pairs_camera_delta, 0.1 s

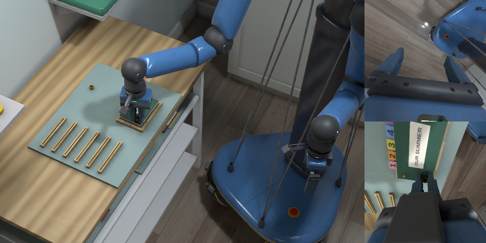R -146 -15 1999, 0 62 78, 99 12 -10, 15. L 375 159 1793, -2 63 78, 11 -77 63, 94. Base. Camera 1607, 0 -62 -78

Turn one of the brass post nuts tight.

R: position x=+0 y=+0 z=+0 rotation rx=+0.1 ry=+16.6 rz=+20.7 grip=-6 | L: position x=+0 y=+0 z=+0 | base forward=+0 left=+0 turn_left=+0.0
